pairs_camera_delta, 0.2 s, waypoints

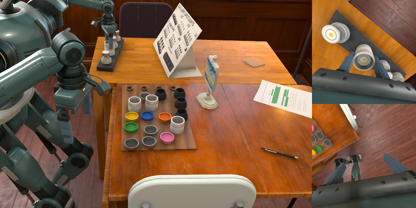R -199 50 806, -4 81 58, -20 56 -80, 110. L -257 -328 1730, -5 81 58, -41 -55 73, 54. Base. Camera 838, 5 -81 -58

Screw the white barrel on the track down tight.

R: position x=+1 y=+0 z=+0 | L: position x=+3 y=+3 z=-1 rotation rx=+0.0 ry=+0.3 rz=-0.4 grip=-9
